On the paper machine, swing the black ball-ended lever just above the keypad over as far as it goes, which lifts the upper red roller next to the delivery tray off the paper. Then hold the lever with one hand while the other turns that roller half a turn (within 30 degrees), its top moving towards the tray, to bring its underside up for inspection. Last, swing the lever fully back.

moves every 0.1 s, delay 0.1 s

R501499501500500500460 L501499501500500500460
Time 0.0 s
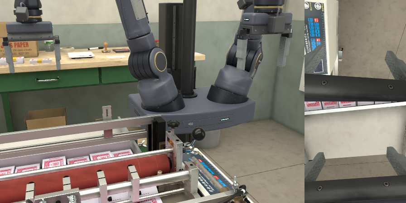C519 R420543445500600500405500469110e474467500 L570538425500600500595500531110e593471500

R505500496500500500460 L498503499503495503460
R512502488500500500460 L494510496508488508460
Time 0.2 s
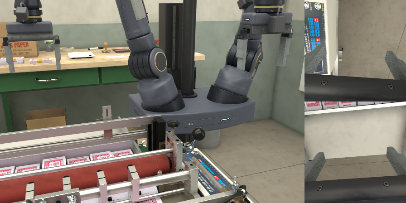C519 R420543445500600500405500469110e474467500 L570537425500600500595500532107e593471500

R520505477 L489518491514480513460
R528508469500500500460 L485523486518473516472
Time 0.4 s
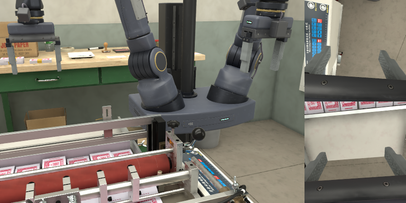C519 R423544442500600500405500469096e473467499 L568540424492599507591504542078e593473496

R533509463500500500460 L482526483521469519500
R533509463499500500460 L481526482521468520500
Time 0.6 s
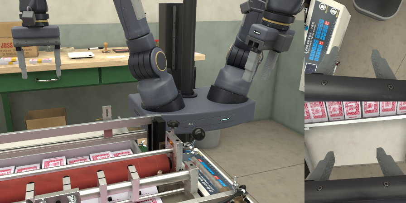C519 R429546434500600501405500469067e472468498 L564545420478596518579507561058e592478488

R533508463499500500460 L481525482521468520500
R532508464500500500460 L480524481521469520500
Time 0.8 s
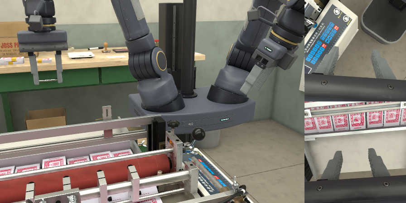C519 R436548426500600500405500469038e470469495 L560551416459588525562506579058e594484480

R532508464500500500469 L479523480520469520500
R533509463 L478523479521468520500
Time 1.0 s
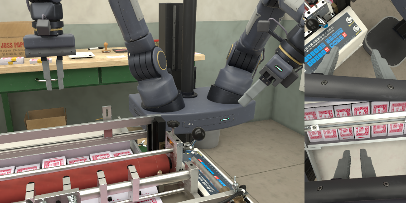C519 R442550418500600501405500469009e469470490 L556556412442577527542500591058e597490473

R533510463 L476521480521468520500
R532511463 L472519481521468520500
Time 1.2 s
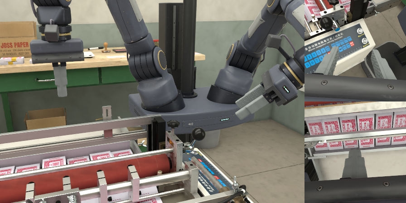C519 R449552410500600501405500469000e467471485 L551561407426563523521490597058e600496469

R530516466 L469515483521468519500
R528523468 L466512485521468519500
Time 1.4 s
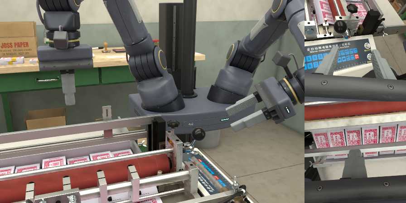C519 R456554402500600501405500469000e466474479 L545565403414550513502477597058e603500466

R521530474 L466509487519471517500
R513534483499499500500 L468507491515475514500
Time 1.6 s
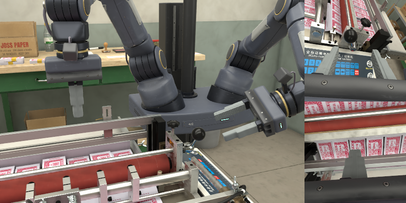C519 R461560396500600501405500469000e466476472 L538567400407536500485461591058e604502464

R506533490 L472506495510484509500
R503529495 L477505498504493505500
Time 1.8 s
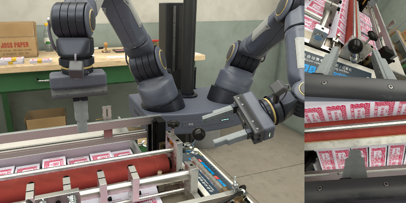C519 R463568392500600500405500468000e466479466 L531569398405528488474450583058e605503464

R502523497 L482503498e488505495
R501517499 L488502499e489503497
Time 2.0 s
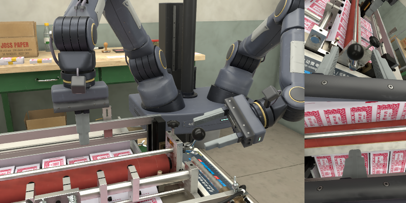C519 R464574391500600500405500468000e466481463 L527570397405526486473447581058e604505463

R501509500 L493501501e494502498
L497500501
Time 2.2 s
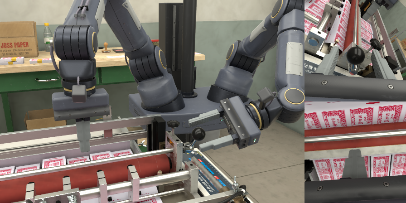C519 R464577391500600500405500468000e465482461 L524571396405526486473448581058e601505462

L500499501
hold
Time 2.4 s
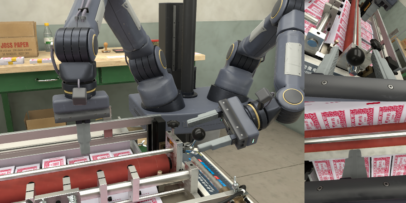C519 R464577390500600500405500468000e465482461 L524571396405526486473448581058e601505462

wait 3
R501498502 L501498503
hold
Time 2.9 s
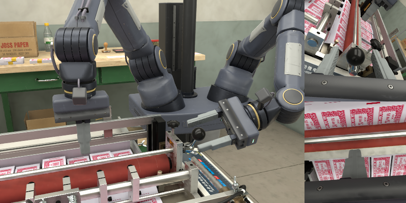C519 R464577390500600500405500468000e465482461 L524571396405526486473448581058e601505462

R501498502
hold
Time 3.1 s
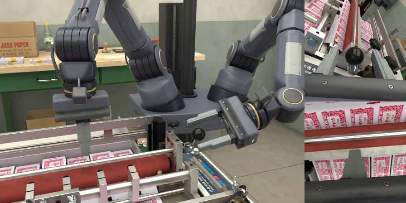C519 R464577391500600500405500468000e465482461 L524571397405526486473448581058e601505462

hold
L500499500500500500486
L499499499500500500460
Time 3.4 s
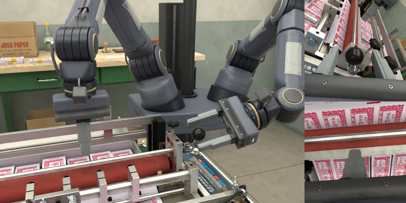C519 R464577391500600500405500468000e465482461 L524571397405526486473448581058e601505462

L500500500500500500460
L500500501500500500460
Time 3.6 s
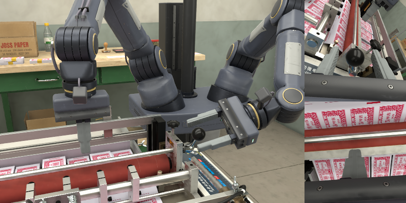C519 R464577391500600500405500468000e465482461 L524570396405526486473448581058e601505462

L501499501500500500460
L500499501500500500460
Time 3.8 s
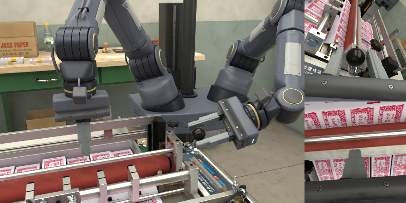C519 R464577391500600500405500468000e465482461 L524571396405526486473448581033e601505462

L501499501
L501499502498500499500
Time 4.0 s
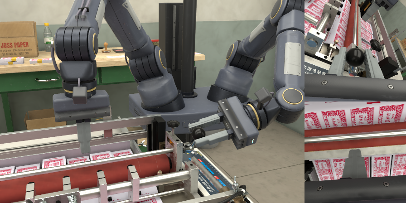C519 R464577391500600500405500468000e465482461 L524571396405526486474448581031e601505462

L500498504491500497500
L499496508483500494500
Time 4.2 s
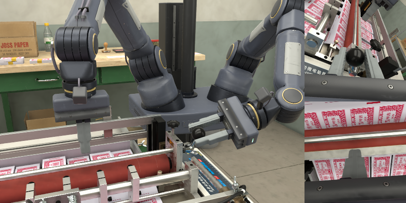C519 R464577391500600500405500468000e465482461 L524571396405527485473449582031e601505462

L497495512473500491500
L496495516466500489500
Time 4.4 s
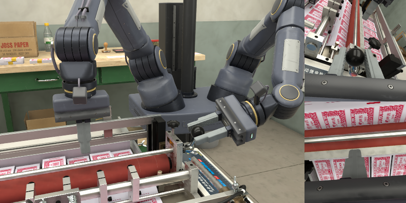C519 R464577391500600500405500468000e465482461 L523570398406529481471462588031e602503463

L495496518463500488500
L495498519462500487500e511488512
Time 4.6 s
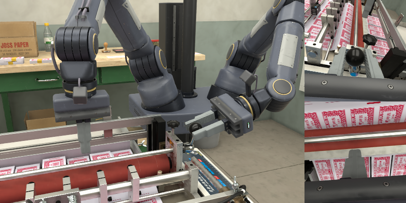C519 R464577391500600500405500468000e465482461 L522569400409530473469489594031e604499466

L495501518465500488500e506492508
L495503518467501489500e490490507
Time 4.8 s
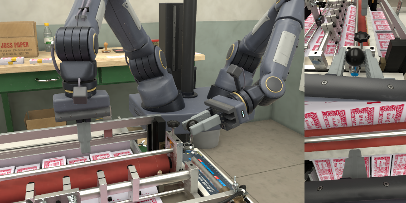C519 R464577391500600500405500468000e465482461 L521569404412530464469519593031e606497469

L495505517467501489500e478490504
L495508517465501488500e475494501
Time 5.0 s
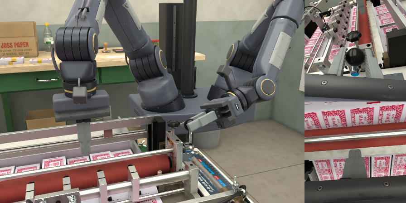C519 R464577391500600500405500468000e465482461 L520570406414527457471543586031e605495470

L496510516466501488500e476501497
L496511514468501488500
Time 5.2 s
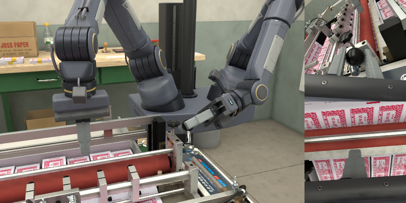C519 R464577391500600500405500468000e465482461 L520571409416522450475566571031e600493471

L497510511475501490500
L498509508481501493500
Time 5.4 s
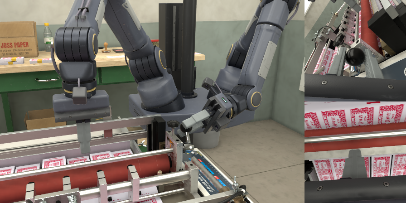C519 R464577391500600500405500468000e465482461 L519573411418517445481582554031e595494470

L499506506488501495500
hold
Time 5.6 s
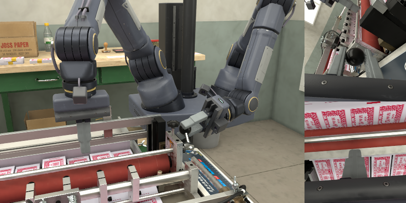C519 R464577391500600500405500468000e465482461 L519575412419513443485589543031e591496468

L499503504
hold
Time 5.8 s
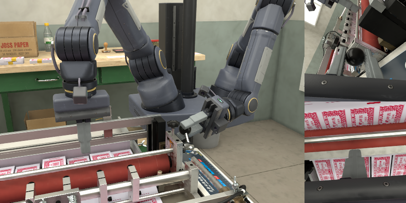C519 R464577391500600500405500468000e465482461 L519575412419513443485590542031e591496468

hold
hold
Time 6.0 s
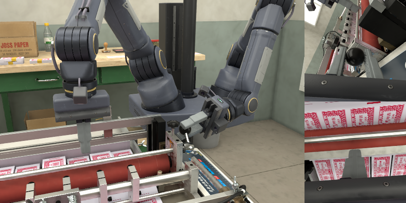C519 R464577391500600500405500468000e465482461 L519575412419513443485590542031e591496468

R500509498
R500519496500501500500
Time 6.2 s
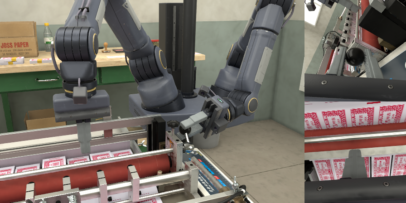C519 R464577391500600500405500468000e465482461 L519575412419513443485590542031e591496468

R500521497
R501515499
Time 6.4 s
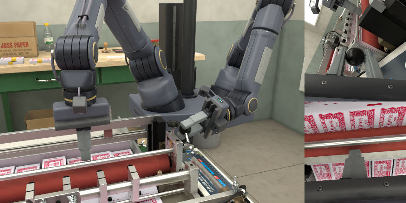C519 R464582389500600500405500469000e465484459 L519575412419513443485590542031e591496468

R500507504
R498503508
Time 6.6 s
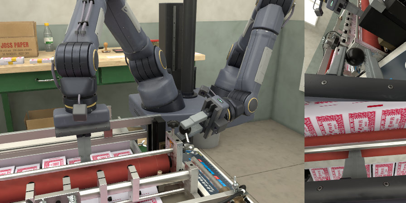C519 R464585389500600500405500469000e465486457 L519575412419513443485590542031e591496468

R497505512
R497507513
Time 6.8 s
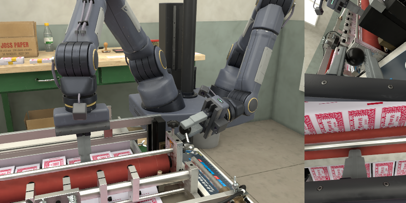C519 R463585391500600499405500469000e465485458 L519575412419513443485590542031e590496468

R497511512
R498513510
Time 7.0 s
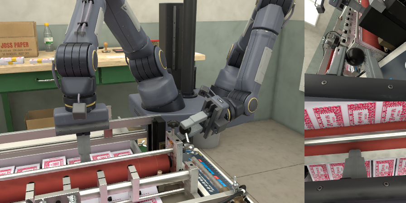C519 R463586393500600500405500469000e464484459 L519575412419513443485590542031e590496468

R499513505
R501512501
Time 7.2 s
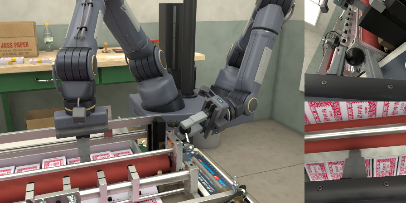C519 R462589395500600500405500469000e464484459 L519575412419513443485590542031e591496468

R501509499
R501504499
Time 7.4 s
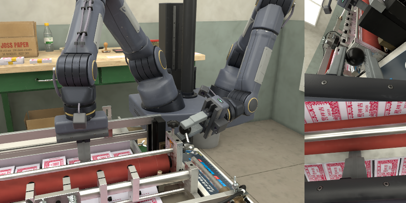C519 R462592396500600501405500469000e464485458 L519575412419513443485590542031e591496468

R500501503
R499497507
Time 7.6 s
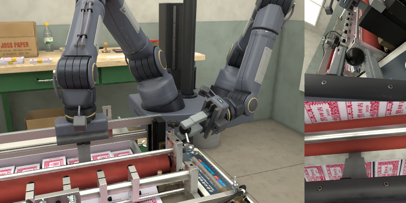C519 R462592396500600501405500469000e463486458 L519575412419513443485590542031e591496468

R499483507
R501471501
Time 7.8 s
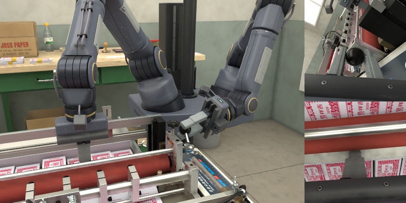C519 R461592397500600500405500469000e463485459 L519575412419513443485590542031e591496468

R506473485e500499500
R510484473
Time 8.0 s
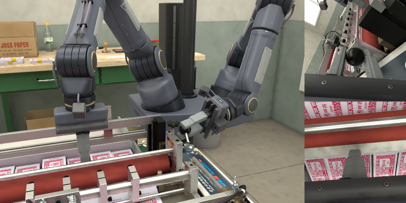C519 R462585396500600500405500469000e464483462 L519575412419513443485590542031e591496468

R507499479
R503507493
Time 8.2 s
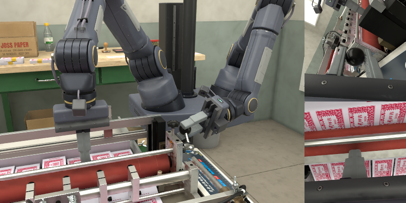C519 R464583390500600500405500469000e464484459 L519575412419513443485590542031e590496468

R499507503
R498503508
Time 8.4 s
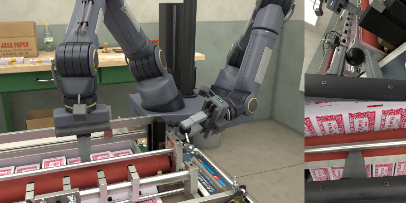C519 R464585389500600500405500469000e464486457 L519575412419513443485590542031e590496468

R497505512
R497507514
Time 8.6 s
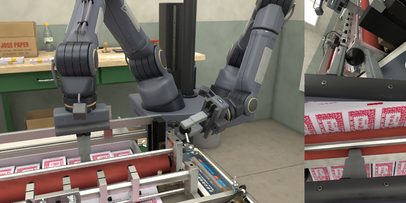C519 R463585390500600500405500469000e464485458 L519575412419513443485590542031e590496468

R497511513
R498513510
